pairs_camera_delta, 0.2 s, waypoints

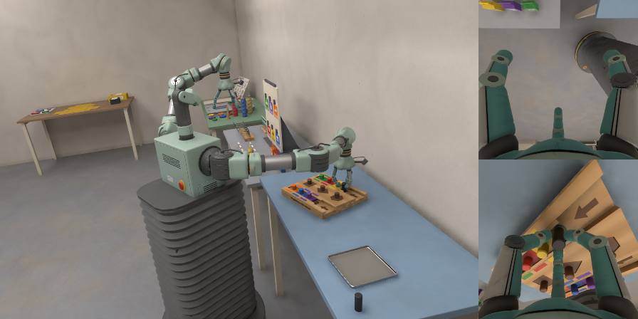R 498 117 1640, 11 92 37, -70 33 -63, 24, tips 0 -20 146, 16 9 147, -19 11 146. L -62 -313 1979, 11 92 37, 64 22 -74, 142, tips 0 82 147, 71 -41 147, -71 -41 147. Base. Camera 1648, -11 -92 -37

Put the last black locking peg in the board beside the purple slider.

R: position x=+0 y=+0 z=-1 grip=+12 thumb thumb_x=+0 thumb_y=-5 thumb_z=+0 index index_x=+6 index_y=+4 index_z=+0 middle middle_x=-5 middle_y=+3 middle_z=+0 | L: position x=+0 y=+0 z=+0 | base forward=+0 left=+0 turn_left=+0.0
